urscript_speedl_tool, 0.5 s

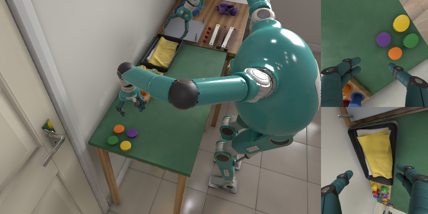R 88 872 1325, -48 86 -17, 82 38 -43, 100, tips 0 -59 146, 12 58 147, -12 57 147. L -120 914 761, 1 100 0, -90 1 -43, 62, tips 0 40 146, 12 -39 146, -12 -39 146. Base. Camera 1009, 1 76 65, 100 -1 0

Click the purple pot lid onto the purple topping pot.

speedl(in_tool([0.000, 0.000, 0.000, 0.00, 0.00, 0.00]), a=5) # right
rq_move(53) # right
set_thumb([0.000, 0.000, 0.000]) # right
set_index([0.000, 0.000, 0.000]) # right
set_middle([0.000, 0.000, 0.000]) # right
speedl(in_tool([0.087, 0.041, 0.057, -0.01, 0.01, 0.00]), a=5) # left
rq_move(130) # left
set_thumb([0.000, 0.000, 0.000]) # left
set_index([0.000, 0.000, 0.000]) # left
set_middle([0.000, 0.000, 0.000]) # left
set_base([0.000, 0.000, 0.000])
